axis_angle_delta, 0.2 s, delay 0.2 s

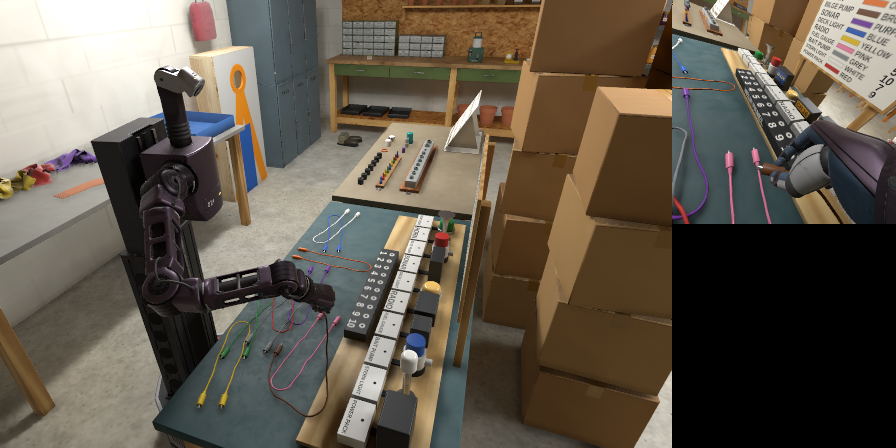R 505 -259 111, -13 24 -96, 89 47 0, 1, tips 12 30 104, 15 48 105, 6 38 52, -9 35 47, -18 35 43. Base. Camera 701 -1062 838, -16 85 -50, 99 17 -2

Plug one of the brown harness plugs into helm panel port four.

position: 3.1 5.4 1.0; rotation: -0.72 -0.47 0.51 18.1; gripper: 0.0; thumb: 0.2 1.5 -0.6; index: 0.1 -1.5 -0.6; middle: 0.0 0.0 0.0; ring: 0.0 0.0 0.0; little: 0.0 0.0 -0.1
